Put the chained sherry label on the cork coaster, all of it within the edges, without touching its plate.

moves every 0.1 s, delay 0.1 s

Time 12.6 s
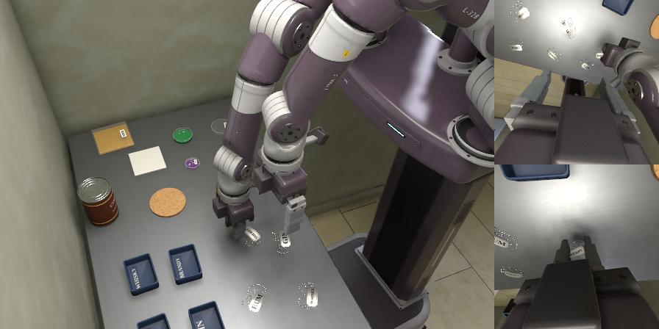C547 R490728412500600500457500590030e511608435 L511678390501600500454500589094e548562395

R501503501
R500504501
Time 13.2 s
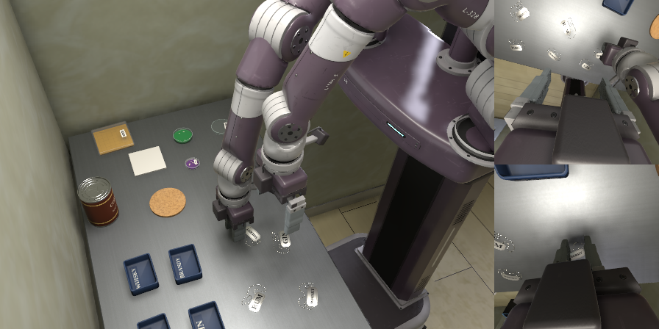C547 R490731412500600500457500590030e510610434 L511678390501600500454500589094e548562395

R501504501
R501504501
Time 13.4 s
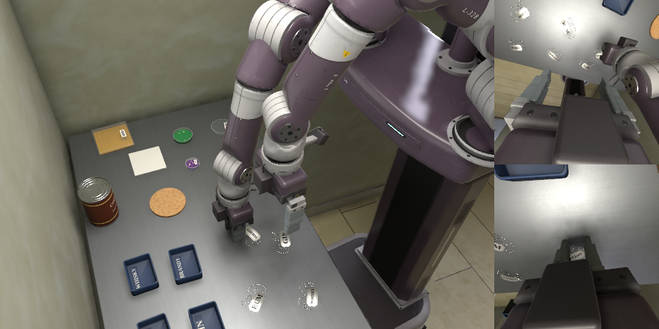C547 R490732412500600500457500590030e510611434 L511678390501600500454500589094e548562395

R500504500
R500503500
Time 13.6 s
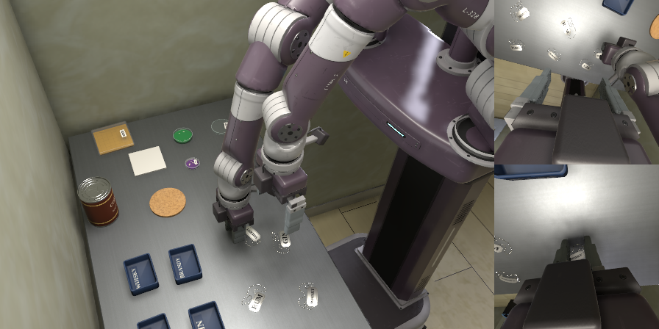C547 R490733412500600500457500590030e510612434 L511678390501600500454500589094e548562395

R501502500
R501502501
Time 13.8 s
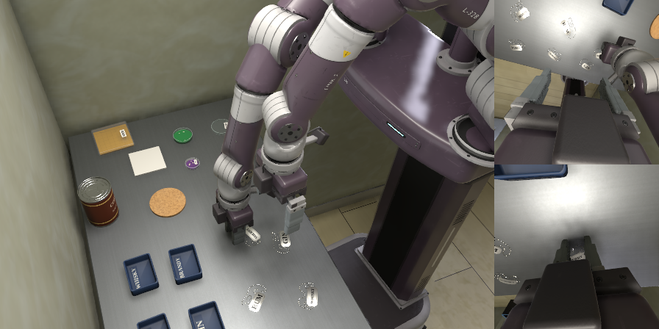C547 R490734412500600500457500590030e510613434 L511678390501600500454500589094e548562395

R501502501
R501502501
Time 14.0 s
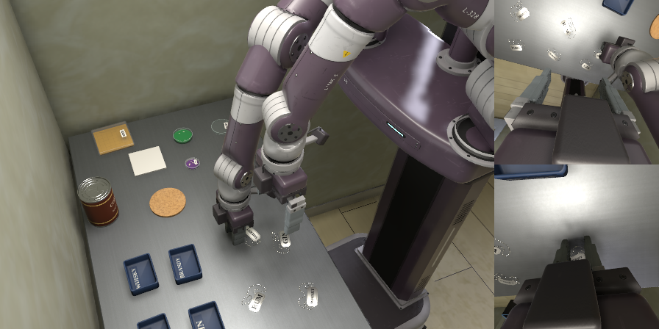C547 R490734412500600500457500590030e510613434 L511678390501600500454500589094e548562395

R501499501
hold
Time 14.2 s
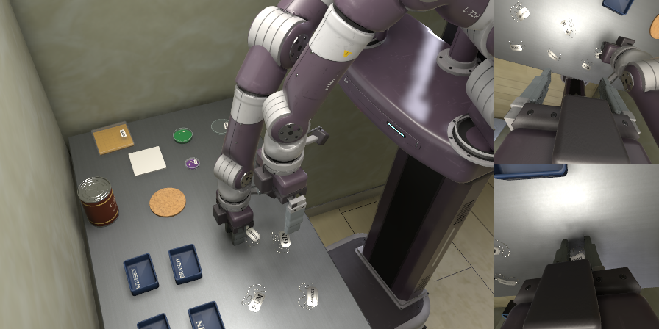C547 R490734412500600500457500590030e510613434 L511678390501600500454500589094e548562395

hold
hold
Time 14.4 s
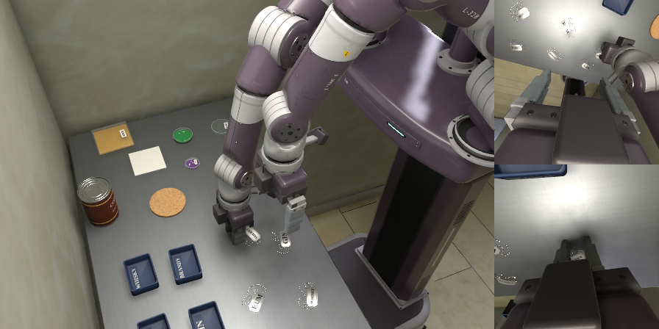C547 R490734412500600500457500590030e510613434 L511678390501600500454500589094e548562395

hold
hold
R500499500500500500476
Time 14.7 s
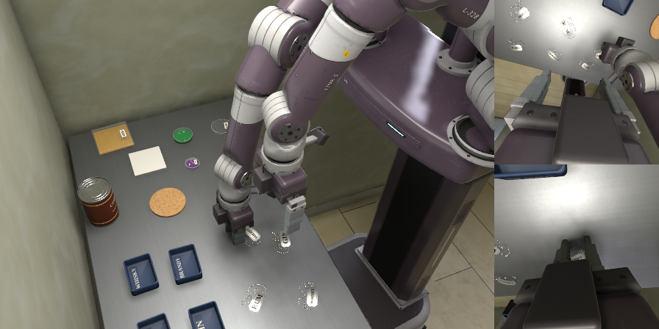C547 R490734412500600500457500590030e510613434 L511678390501600500454500589094e548562395

hold
hold
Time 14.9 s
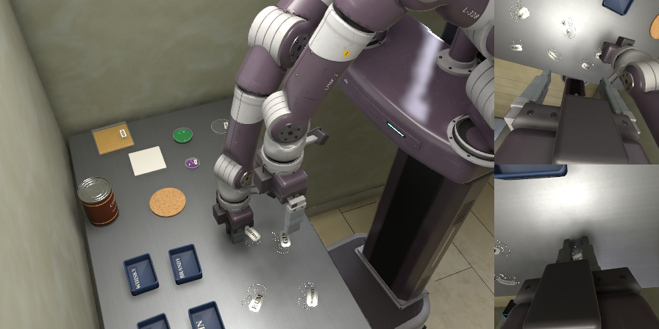C547 R490734412500600500457500590006e510613434 L511678390501600500454500589094e548562395

hold
R501497501
R501493501
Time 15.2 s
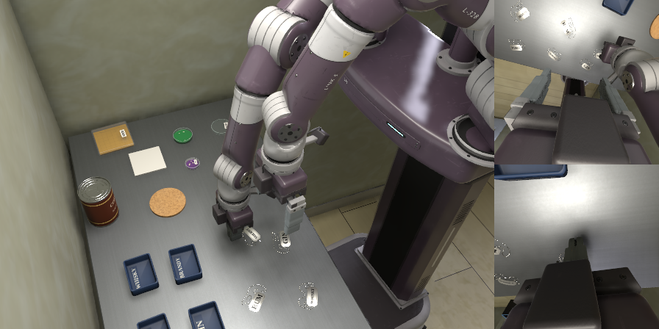C547 R490734412500600500457500590003e510613434 L511678389501600500454500589094e548562395

R501487501
R501480501
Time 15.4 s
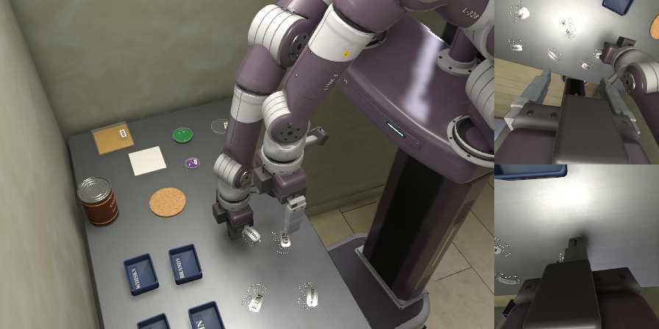C547 R490733412500600500457500590003e510612434 L511678389501600500454500589094e548562395

R501477501
R500475502
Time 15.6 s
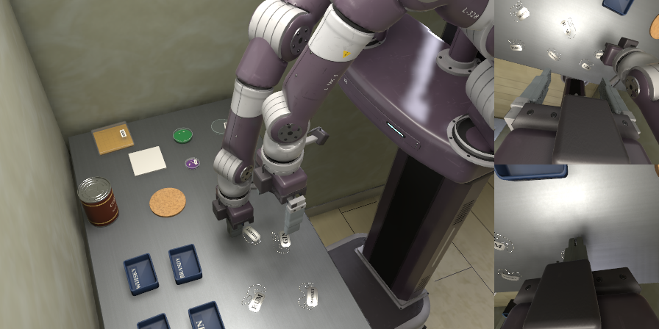C547 R490729412500600500457500590003e510609435 L511678389501600500454500589094e548562395

R500475503
R500475503
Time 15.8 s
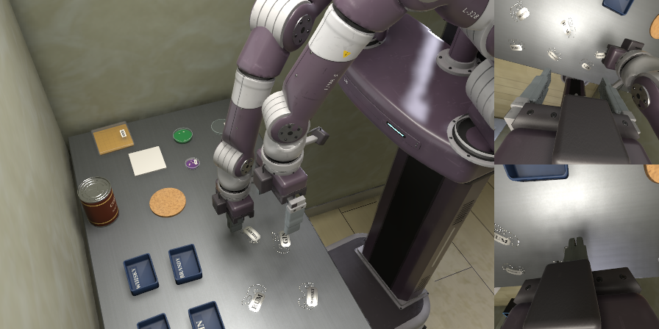C547 R490724412500600500457500590003e511604436 L511678390501600500454500589094e548562395

R501476504
R500475504
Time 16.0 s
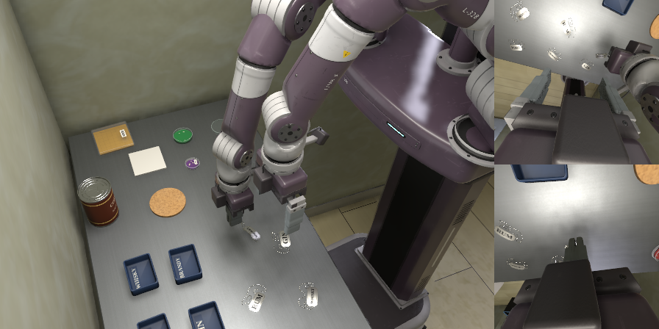C547 R490719413500600500457500590003e512599437 L511678390501600500454500589094e548562395

R500475504
R500476504
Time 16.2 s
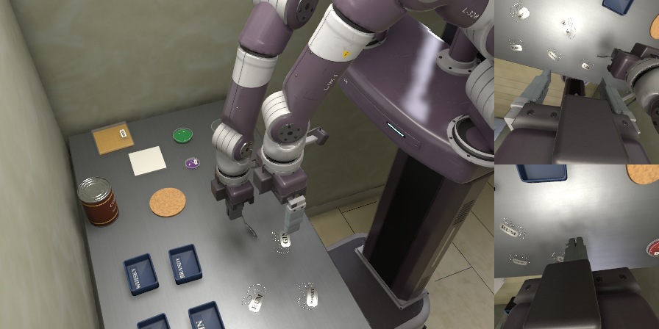C547 R490714414500600500457500590003e512595438 L511678390501600500454500589094e548562395

R501479504
R500483503
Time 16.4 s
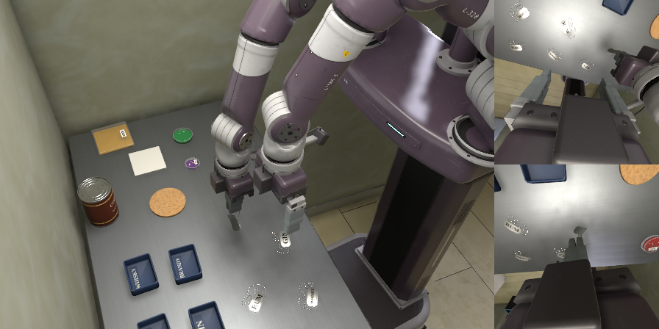C547 R490709414500600500457500590003e513590440 L511678390501600500454500589094e548562395

R500488502
hold
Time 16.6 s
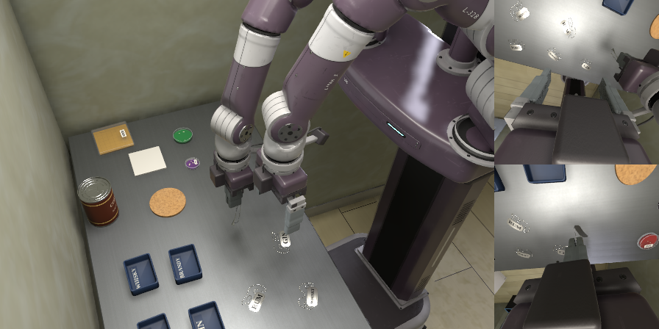C547 R490705415500600500457500590003e514587441 L511678390501600500454500589094e548562395

hold
hold
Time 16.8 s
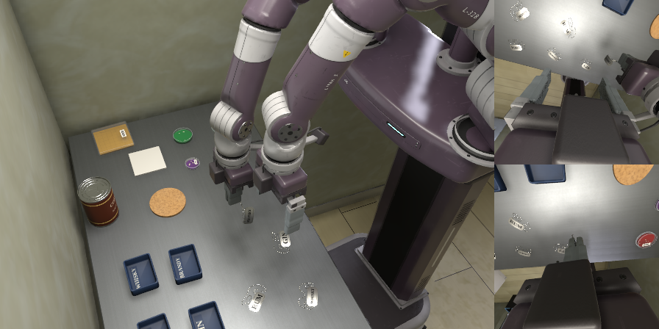C547 R490704415500600500457500590003e514586441 L511678390501600500454500589094e548562395

hold
hold
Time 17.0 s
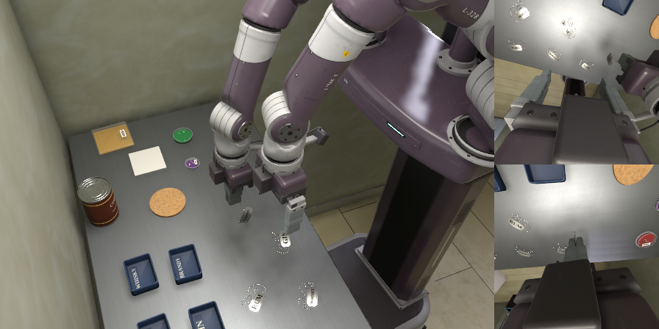C547 R490704415500600500457500590003e514586441 L511678390501600500454500589094e548562395

hold
hold
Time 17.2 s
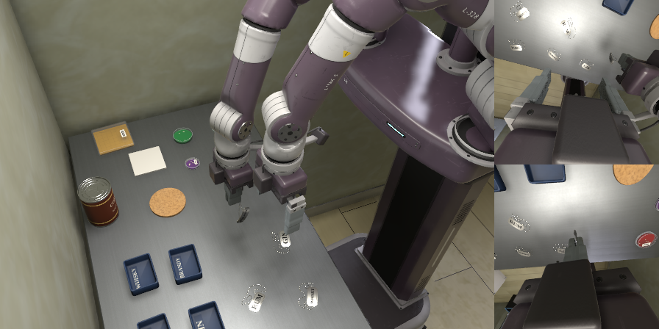C547 R490704415500600500457500590003e514586441 L511678390501600500454500589094e548562395

hold
hold
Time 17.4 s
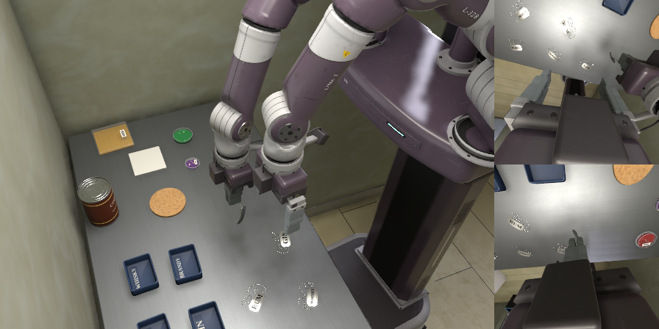C547 R490704415500600500457500590003e514586441 L511678390501600500454500589094e548562395

hold
hold
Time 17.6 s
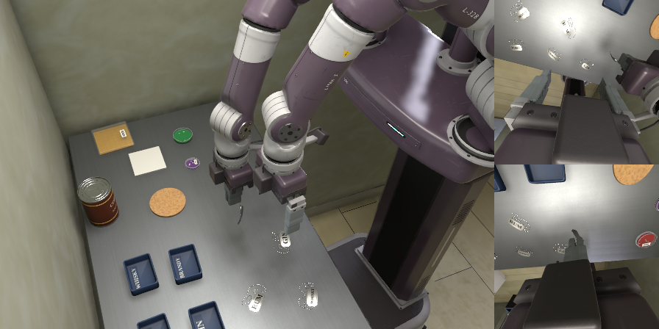C547 R490704415500600500457500590003e514586441 L511678390501600500454500589094e548562395

hold
hold
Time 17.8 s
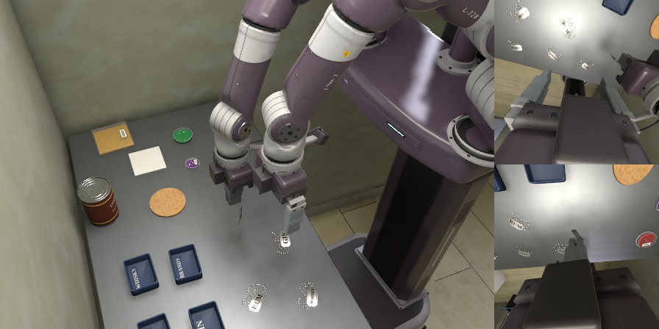C547 R490704415500600500457500590003e514586441 L511678390501600500454500589094e548562395

hold
hold
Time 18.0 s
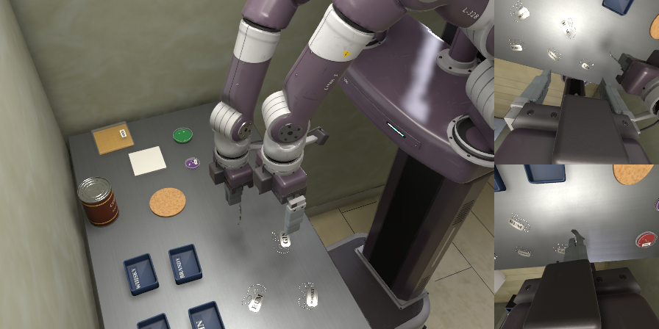C547 R490704415500600500457500590003e514586441 L511678390501600500454500589094e548562395

hold
hold
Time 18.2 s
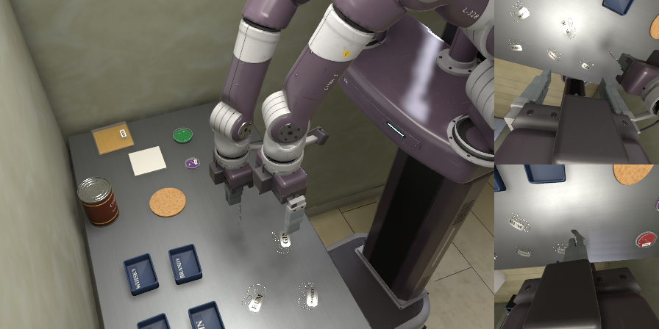C547 R490704415500600500457500590003e514586441 L511678390501600500454500589094e548562395

hold
hold
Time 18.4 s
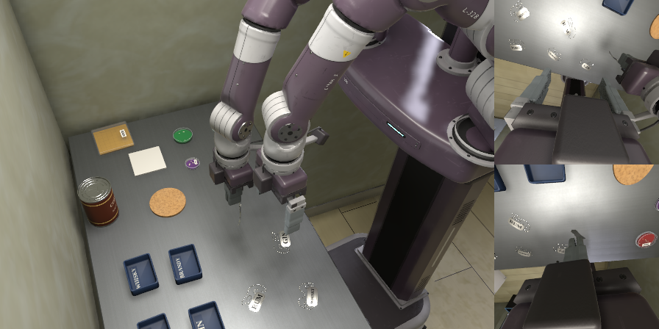C547 R490704415500600500457500590003e514586441 L511678390501600500454500589094e548562395

hold
hold
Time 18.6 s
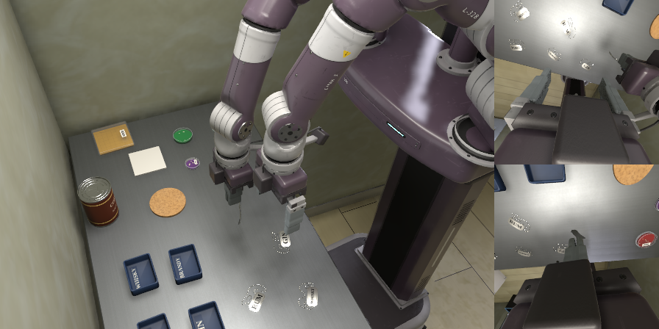C547 R490704415500600500457500590003e514586441 L511678390501600500454500589094e548562395

hold
hold
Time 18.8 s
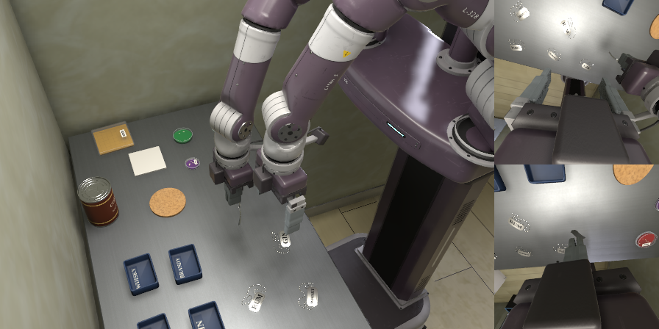C547 R490704415500600500457500590003e514586441 L511678390501600500454500589094e548562395

hold
hold
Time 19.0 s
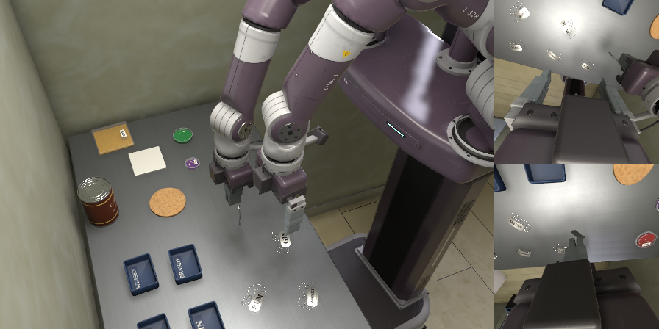C547 R490704415500600500457500590003e514586441 L511678390501600500454500589094e548562395

hold
hold
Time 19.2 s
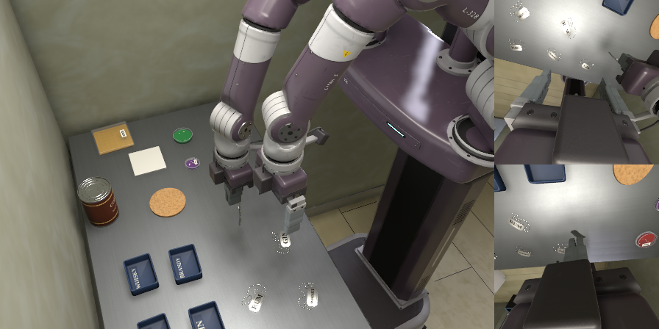C547 R490704415500600500457500590003e514586441 L511678390501600500454500589094e548562395

hold
hold
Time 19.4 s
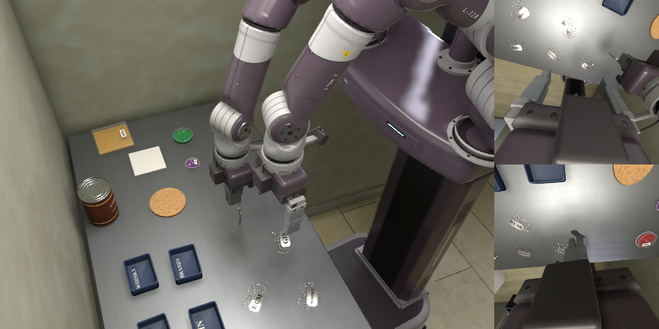C547 R490704415500600500457500590003e514586441 L511678390501600500454500589094e548562395

hold
hold
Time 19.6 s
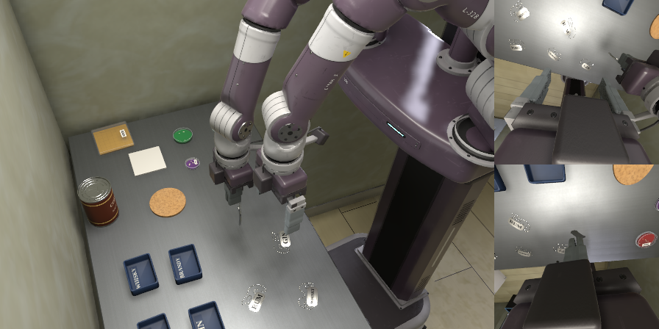C547 R490704415500600500457500590003e514586441 L511678390501600500454500589094e548562395

hold
hold
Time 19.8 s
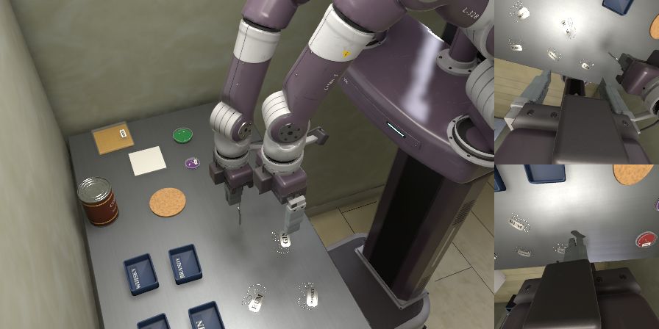C547 R490704415500600500457500590003e514586441 L511678390501600500454500589094e548562395

hold
hold
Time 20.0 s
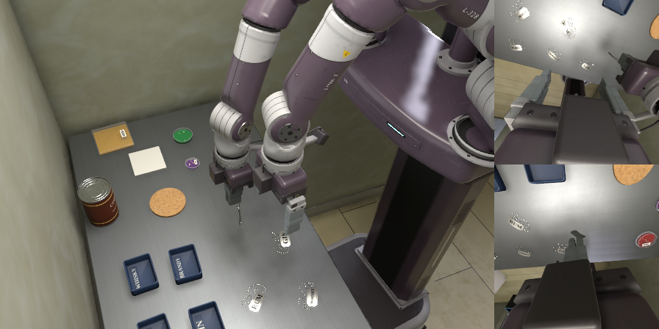C547 R490704415500600500457500590003e514586441 L511678390501600500454500589094e548562395

hold
hold
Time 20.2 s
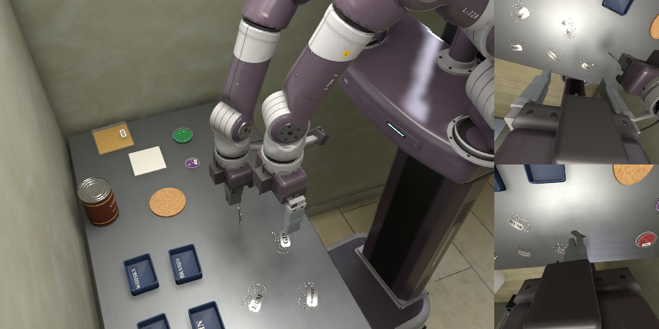C547 R490704415500600500457500590003e514586441 L511678390501600500454500589094e548562395

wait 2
R497499503
R492499506
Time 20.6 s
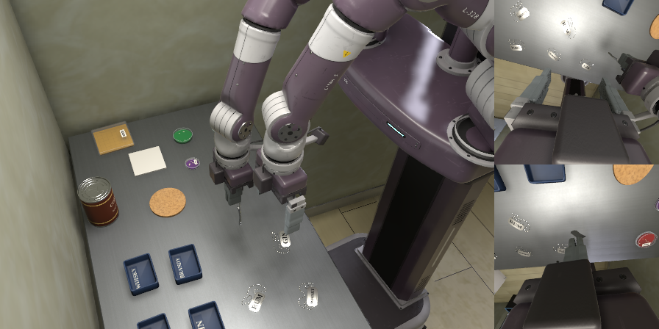C547 R490704415500600500457500590003e514586441 L511678390501600500454500589094e548562395

R485499510
R478500513
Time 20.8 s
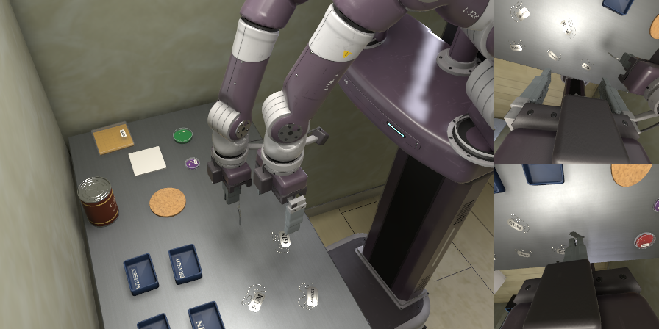C547 R488704416500600500457500590003e513587442 L511678389501600500454500589094e548562395

R471500518
R466500521
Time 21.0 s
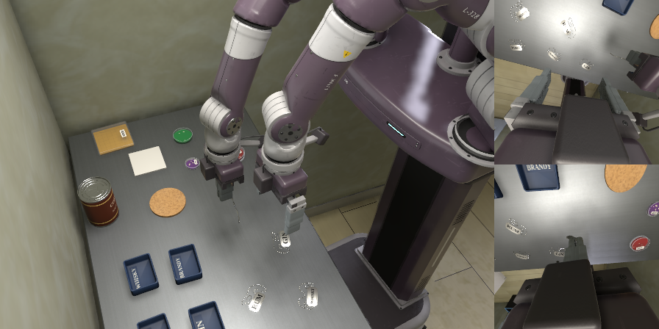C547 R483704419500600500457500590003e510587444 L511678389501600500454500589094e548562395

R462500524
R459500525
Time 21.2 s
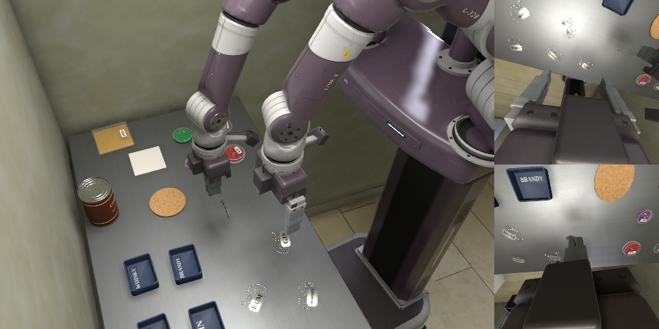C547 R476705423501600500457501590003e506589447 L511678390501600500454500589094e548562395

R460500524
R463500522
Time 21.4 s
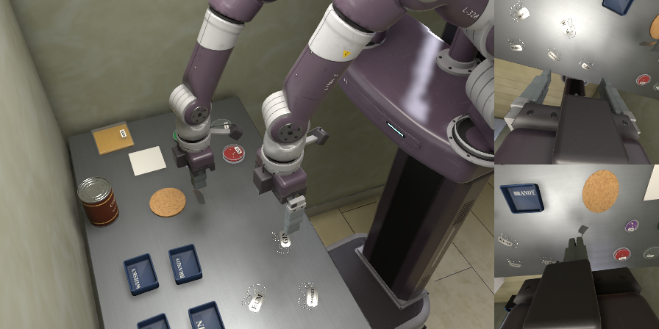C547 R468705428501600500457501590003e502591450 L511678390501600500454500589094e548562395

R469501519
R475502515
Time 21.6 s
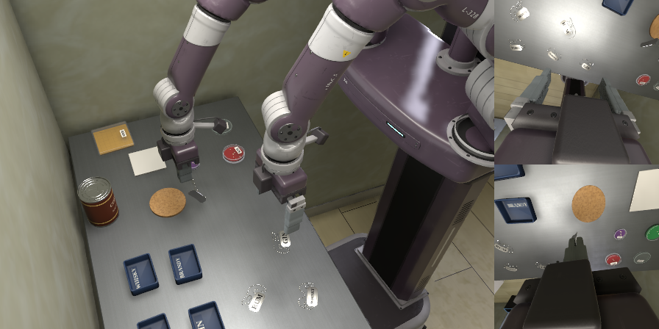C547 R460705432501600500457501590003e497593454 L511678390501600500454500589094e548562395

R483504511
R489506507
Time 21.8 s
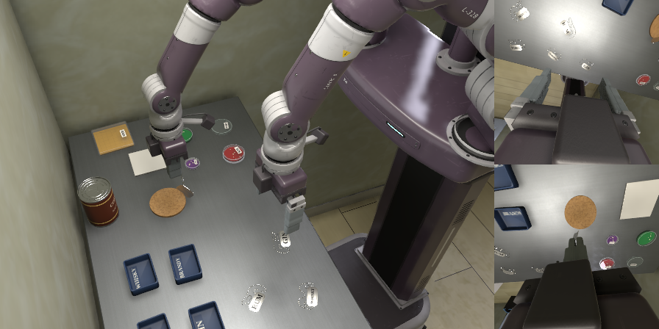C547 R454706435501600500457501590003e495595456 L511678390501600500454500589094e548562395

R494510503
R495512499
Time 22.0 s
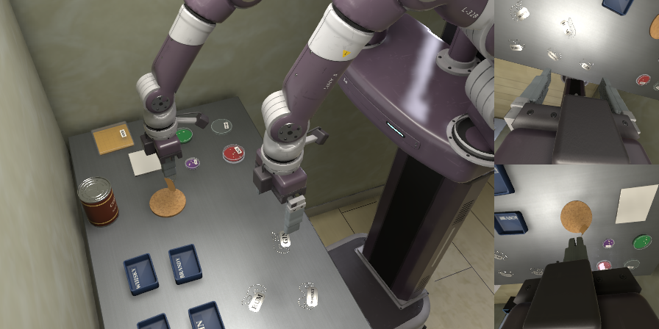C547 R451707437501600500457501590003e493597457 L511678390501600500454500589094e548562395

R491511496
R486508493
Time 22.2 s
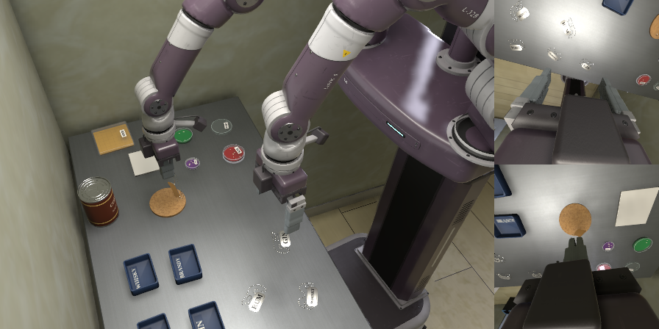C547 R450710437501600500457500590003e492600457 L511678390501600500454500589094e548562395

R482507491500501501496
R483508491
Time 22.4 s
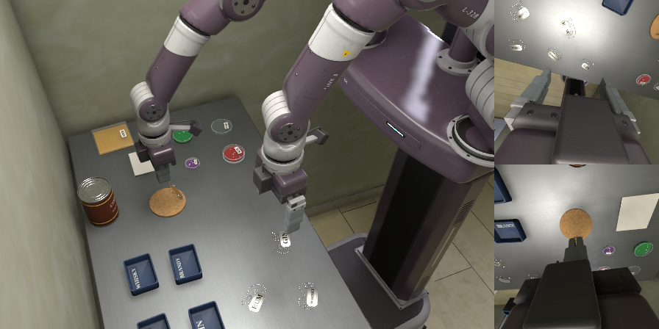C547 R447712436501600500457500590003e491604456 L511678390501600500454500589094e548562395

R486512493500500501505
R491515495
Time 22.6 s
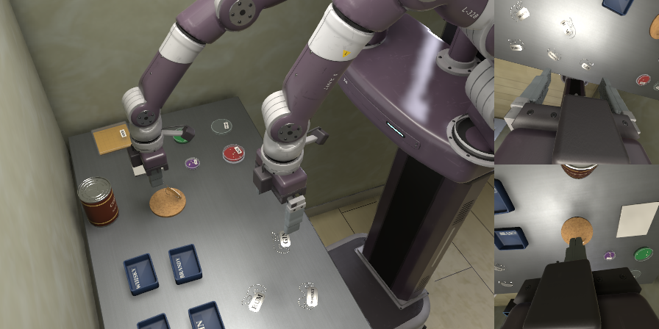C547 R443714434500600500457500590000e489609455 L511678390501600500454500589094e548562395

R497510498500500501497
R500503500
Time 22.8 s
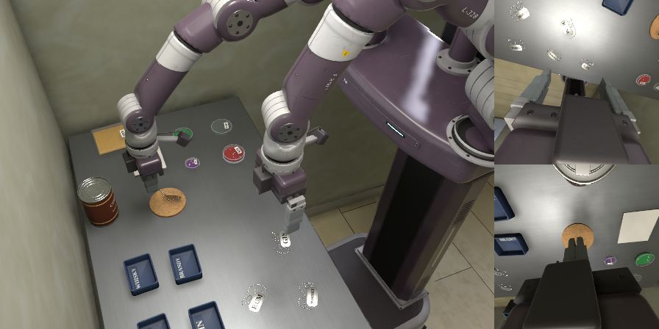C547 R441717433500600500457500590003e488614455 L511678390501600500454500589094e548562395

R501499500500500500506
hold
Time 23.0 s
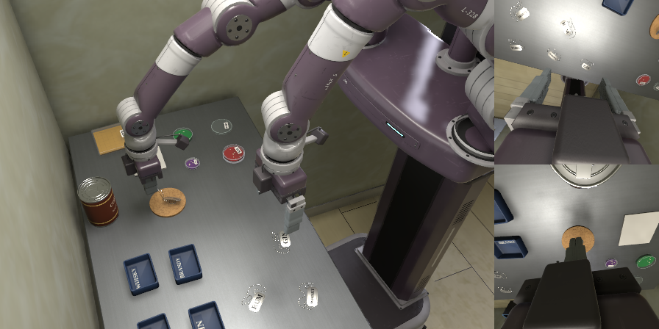C547 R440718432500600500457500590000e488615455 L511678390501600500454500589094e548562395

hold
R501499500
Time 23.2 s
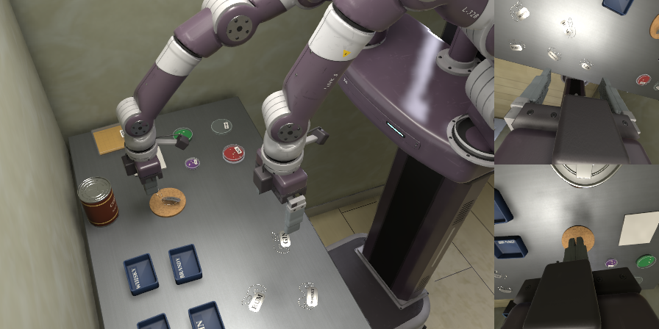C547 R441718432500600500457500590003e488615455 L511678390501600500454500589094e548562395

hold
hold
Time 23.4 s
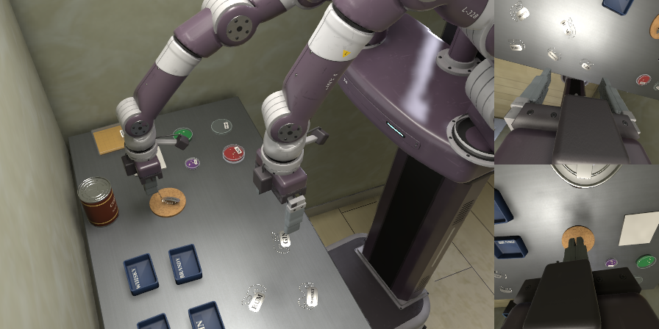C547 R440718432500600500457500590003e488615455 L511678390501600500454500589094e548562395

hold
hold
